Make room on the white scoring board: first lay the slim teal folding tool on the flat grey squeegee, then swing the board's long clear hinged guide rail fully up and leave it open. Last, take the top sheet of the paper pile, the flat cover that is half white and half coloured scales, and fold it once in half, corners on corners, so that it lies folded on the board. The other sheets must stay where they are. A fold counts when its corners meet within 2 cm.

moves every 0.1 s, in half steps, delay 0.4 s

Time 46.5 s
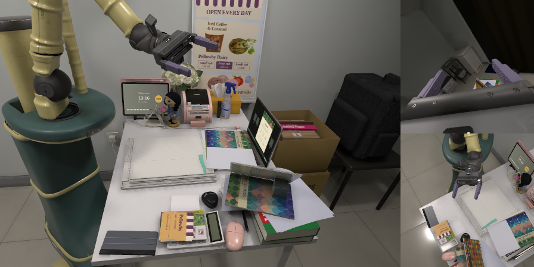C533 R505544407580507441443538427110e398489448

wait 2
R500502500e508492501
Re517482500
Re523476500
Re527474501
Re529474502
Re527474501
R500498500e523478502
Re516484502
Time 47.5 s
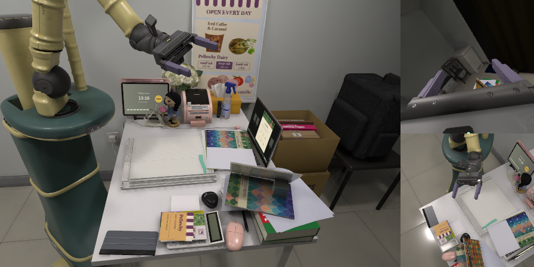C533 R505544407580507441443538427110e403484448

hold
hold
hold
hold
hold
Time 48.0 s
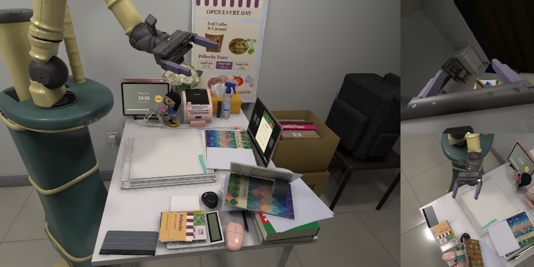C533 R505544407580507441443538427110e408480448

hold
R500526511504504506460
R500556523509508512460
R504578536511510517460
R505590540512512519472
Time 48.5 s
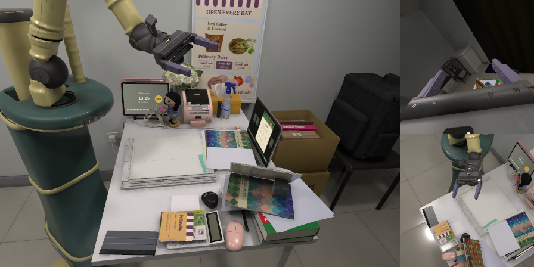C533 R505544407580507441443538427110e408480448

R504596542514514522500
R504598542514514522500
R502600541515514522500
R502600543515514522500
R502598543515514522500
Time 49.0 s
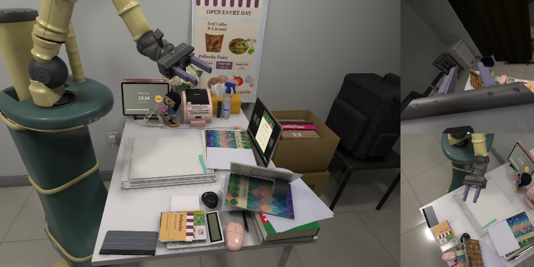C533 R505563414573523435432536436049e420485453

R503598546515514522500
R502596543515514522500
R501598545515514522500
R501596545516514521500
R501596545516514521500
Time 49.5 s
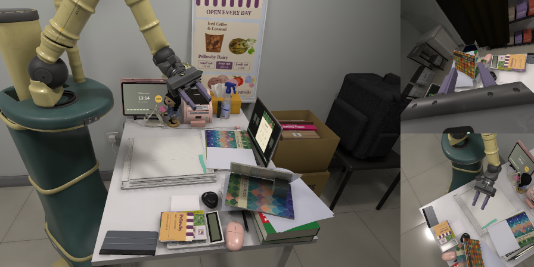C533 R506590426556546431418528451049e436496461

R501596545515512522500
R501596545515512522500
R501596545516514521500
R501594545514514520500
R502592541511510517500
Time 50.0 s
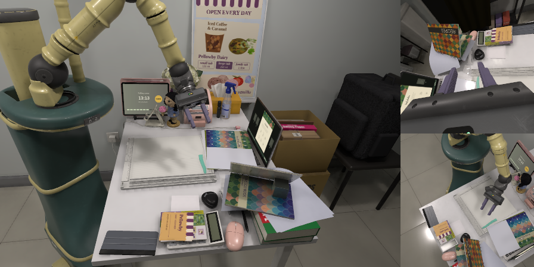C533 R506617438536565433407516466049e451512465

R502586537509506512500
R501568528506504506500
R502548518
R501524509
hold
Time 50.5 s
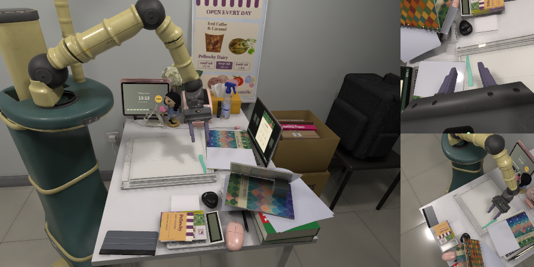C533 R507643450515578439403502478049e463532467

R500498500
hold
R501502498500500500473
R504512489
R509524475500498500500
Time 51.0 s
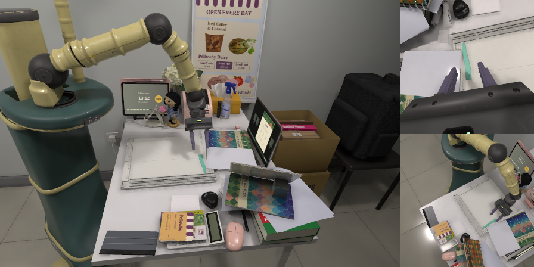C533 R507652454513579440402500479049e465538468

R508530471
R507530473
R505526480
R505522487
R503520491
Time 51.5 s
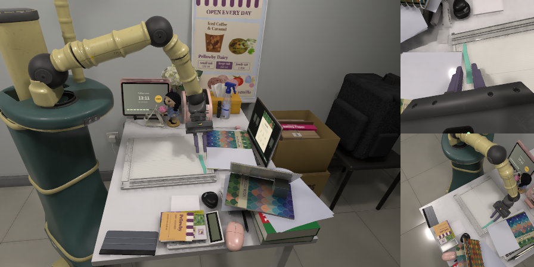C533 R509655450513579440402500478022e466540467

R500518494
R499512497
hold
hold
R500498500500500500491
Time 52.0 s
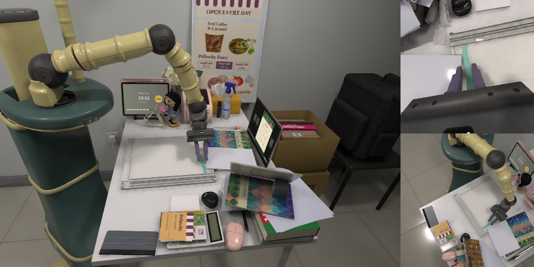C533 R510663446513579440402500478022e468547466

hold
hold
hold
R500500500
hold
hold
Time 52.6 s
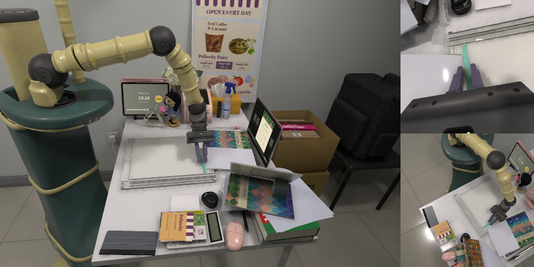C533 R510663446514579440402500478017e468547466

R494470500
R487442495
R475430476500510500500
R463438455500520500500e485442463
R458462439499530502500
R457486430499536502500
R458500426500536500500
R458500428500536500500
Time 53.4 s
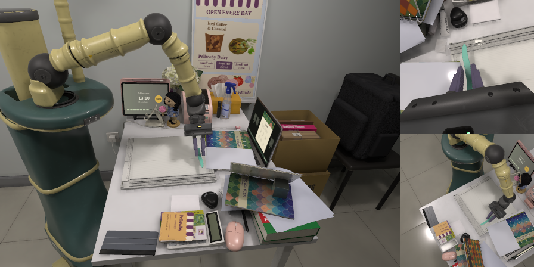C533 R505650441510579439401501485017e465535461

R457500430500538500500
R461500431500538500500
R461502431499536502500
R460500433499536502500
R460500433500538500500
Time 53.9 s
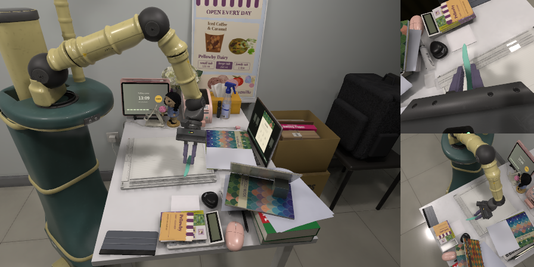C533 R493648421489579440402500519017e465532449

R462500434500538500500
R460500433500536500500
R459500435500536500500
R459502435500536500500e488510432
R462502434500536500500
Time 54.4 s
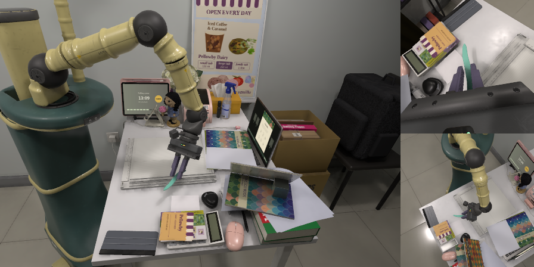C533 R483649403468579447415500552017e464533434

R461502431500536500500
R461500431500536500500
R456506425500534500500
R453516418500530500500
R453526416500520500500
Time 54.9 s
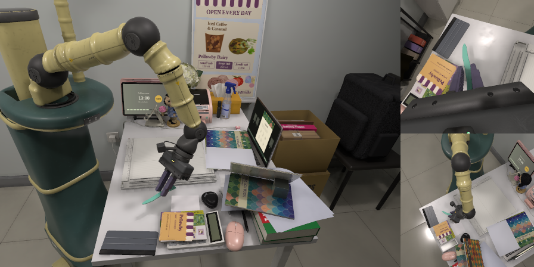C533 R472649384452579461437500578017e461536416

R458532420
R467530437500502500500
R477522456
R489512477
hold
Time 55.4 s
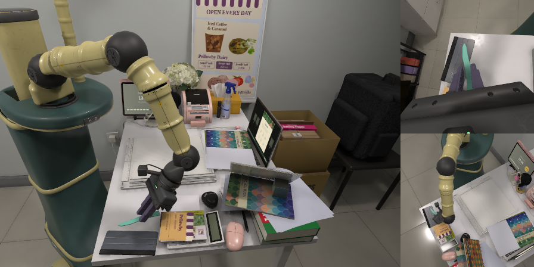C533 R461654364444579473456499590017e456541402

hold
hold
R498514499
R498528499
R500530500
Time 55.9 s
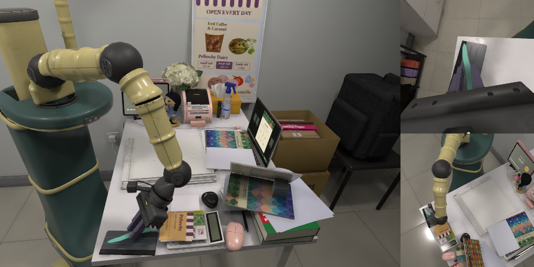C533 R457658356444579474457500590017e454546396

R502522501
R499512502
R500504500498500499513
hold
hold
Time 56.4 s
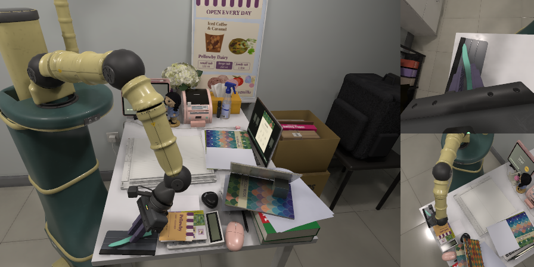C533 R457664356444579474457499590017e455551395

hold
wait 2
R504470501
R509440505502498501500
R519424517503486503500
R529426532502472507500
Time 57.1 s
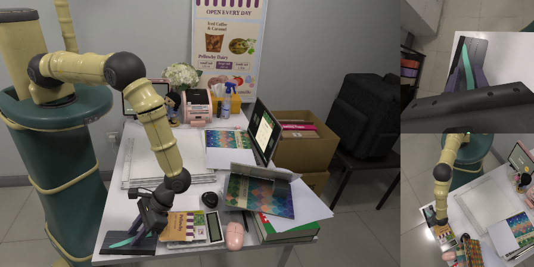C533 R457664356444579473457500590030e456551395

R540450544502456513500
R543480551504444518500e526486558
R546496555506440519500
R546498555504438518500
R548498557504438518500
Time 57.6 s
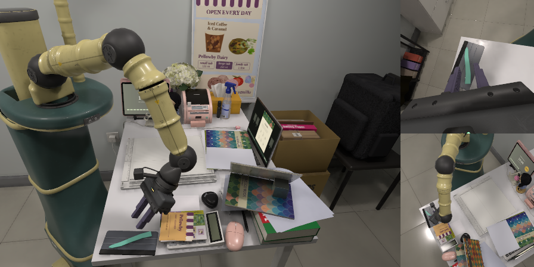C533 R463648363447576463439496579030e456538404

R550500558504438518500
R550500558504438518500
R550500558504440518500
R551500560504440518500
R551500560504438518500
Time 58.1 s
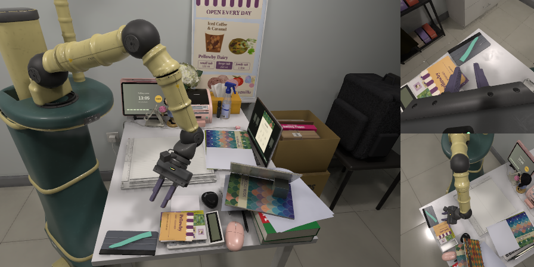C533 R476647378463570439408479532030e463536422

R551500560505438517500e502490543
R551500560507440517500
R551502560506440519500
R551502565504438518500
R551502567505438517500
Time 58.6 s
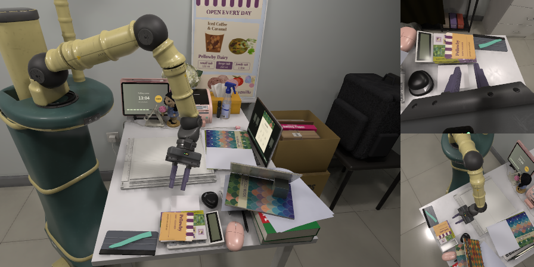C533 R490647395491568428410462476030e465535437

R551502567505438517500
R551502567506438519500
R551502567506438519500
R549502566505440517500
R547504565505440517500e497494501
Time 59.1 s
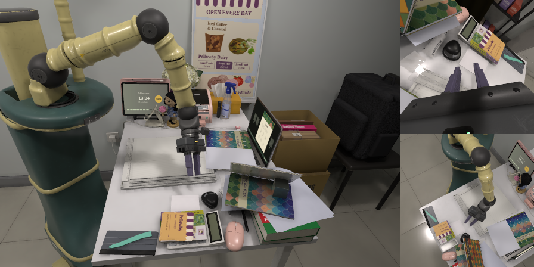C533 R503648411517572433442452434030e465533444

R549514560505442517500
R550524545505450515500
R538534518504470508500
R524534493
R510522489
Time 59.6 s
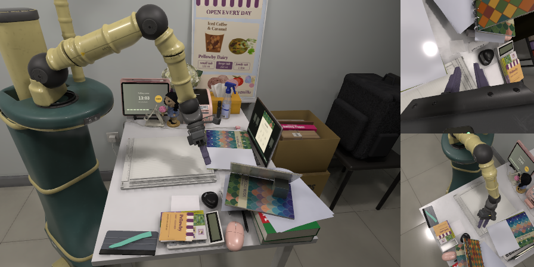C533 R517650430539580454501450413030e464531448

R504506495
hold
hold
R508510496
R513520494
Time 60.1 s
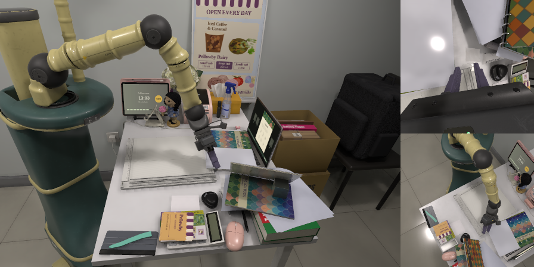C533 R524656432541582461514452414030e467537447

R513522492
R511518493
R509518493
R509516493
R505510493
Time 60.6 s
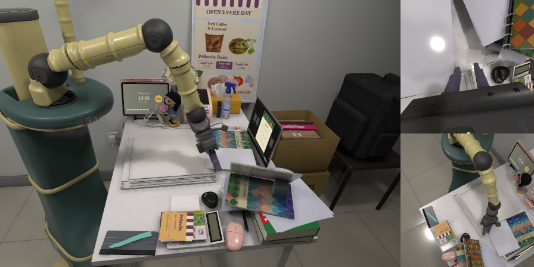C533 R526660431541582461514452414030e468541446

R502502494
R502494494
R501488496
R500484494
R500480494
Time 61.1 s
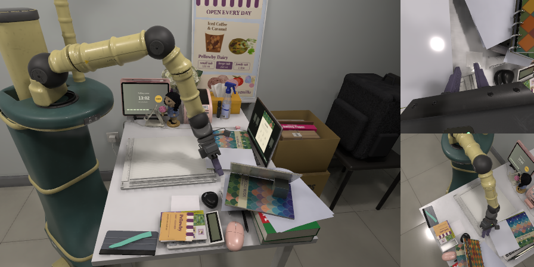C533 R527663429541582461514452414030e469544446

R501478492
R502476488
R502478482
R502482475
R505486474
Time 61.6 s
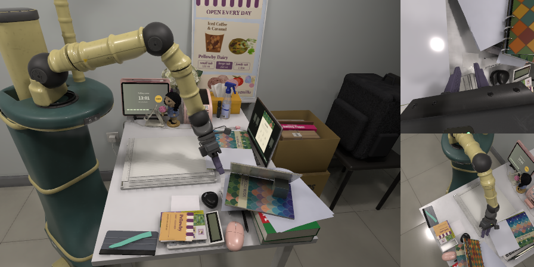C533 R528659427542582461514452414031e468541445

R505490474
R505496474
R504500476
R502504482e500506483
R500504487
